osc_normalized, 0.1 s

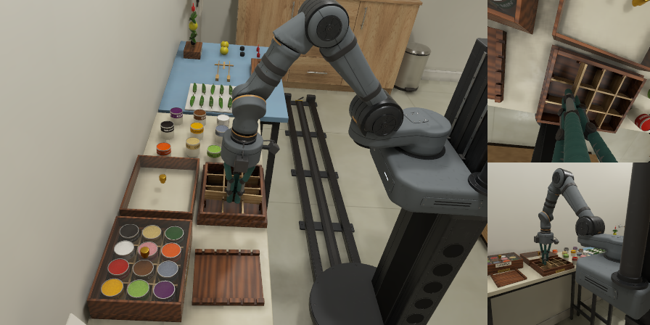R 545 91 50, 6 -1 -100, 87 -49 6, 9. Base. Camera 568 940 802, -4 -80 -60, -100 -1 7

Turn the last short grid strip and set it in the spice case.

[0.005, 0.001, -0.014, 0.000, 0.000, 0.000, 1.00, 0.000, 0.000, 0.000]
